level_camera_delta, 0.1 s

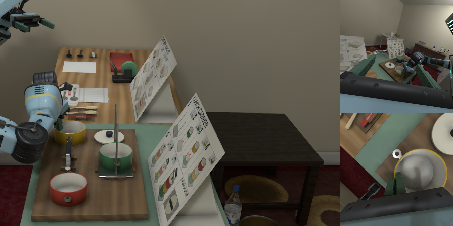R -349 823 1657, 14 95 29, 90 0 -44, 4. L -479 532 1944, 75 7 -66, -66 -5 -75, 110. Base. Camera 883, 3 41 91, 100 -8 0

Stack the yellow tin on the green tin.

R500494500500500500496 B500500500
